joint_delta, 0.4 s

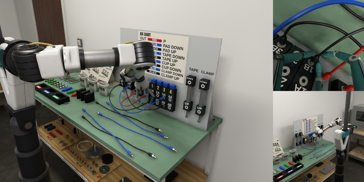R joints 95 36 -122 99 60 -49 -18, 711 -150 85, 44 5 -90, -12 99 0, 29, tips 0 -24 199, 16 10 199, -16 10 199. Torso joints 493. Base. Camera -223 -933 668, 67 63 -38, 69 -72 1

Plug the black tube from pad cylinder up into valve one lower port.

R519444518425701428424498t500504500i500499500m501500500 B500500500
